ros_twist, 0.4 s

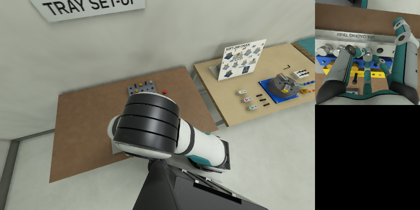R 14 404 67, 0 0 -100, 26 97 0, 19, tips 0 -16 146, 89 -29 145, 11 15 145, -11 15 146, -89 -29 145. Base. Head 18 66. Camera -4 208 875, 39 12 -91, 30 -95 0

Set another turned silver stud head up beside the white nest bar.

twist: {linear: {x: 0.002, y: 0.001, z: -0.023}, angular: {x: 0.00, y: 0.00, z: 0.00}}
gripper: {position: 0.005}
thumb: {thumb_x: 0.000, thumb_y: -0.005, thumb_z: 0.005}
index: {index_x: 0.000, index_y: 0.000, index_z: 0.000}
middle: {middle_x: 0.002, middle_y: 0.002, middle_z: 0.005}
ring: {ring_x: -0.003, ring_y: 0.004, ring_z: 0.005}
little: {little_x: 0.000, little_y: 0.000, little_z: 0.000}
cmd_vel: {linear: {x: 0.000, y: 0.000}, angular: {z: 0.000}}
head: {pan: 0.00, tilt: 0.00}
